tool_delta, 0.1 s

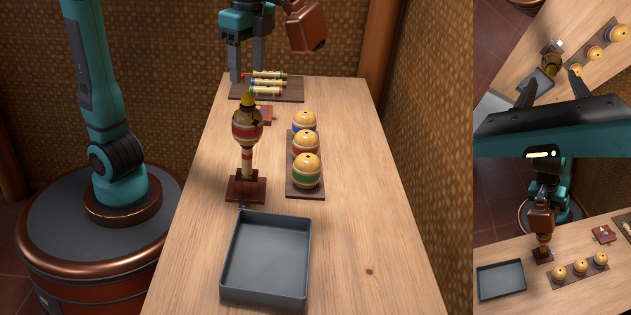R 20 318 766, 0 100 0, 64 0 77, 60. Camera 616, 0 56 83, 100 0 0

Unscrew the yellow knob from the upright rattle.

R498499510500500511500
